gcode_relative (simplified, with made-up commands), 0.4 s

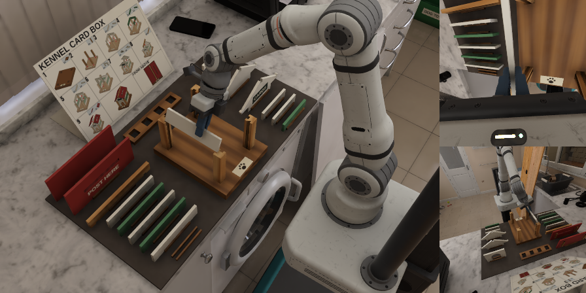R 493 82 200, 3 39 -92, -5 -92 -39, 8. Base. Camera 25 716 1213, 32 -49 -81, -84 -54 0

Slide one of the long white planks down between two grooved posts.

G91 G1 X-0.1 Y7.0 Z-4.3 A-13.7 B1.0 C-0.1 S0.0
